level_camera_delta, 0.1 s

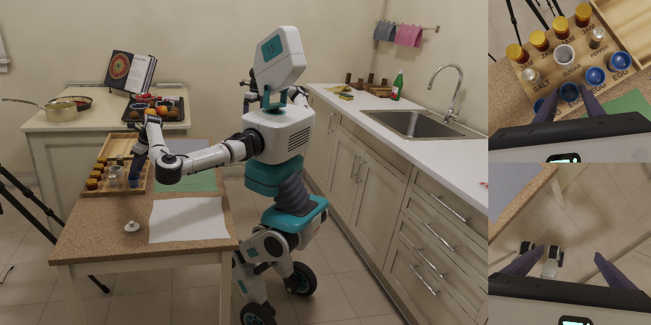R 80 604 1772, 0 100 0, 63 0 77, 128. L -438 693 1286, -36 93 9, 23 0 97, 53. Base. Camera 744, 2 44 90, 100 -4 0

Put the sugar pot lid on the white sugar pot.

R500500500 L500496500500500500500
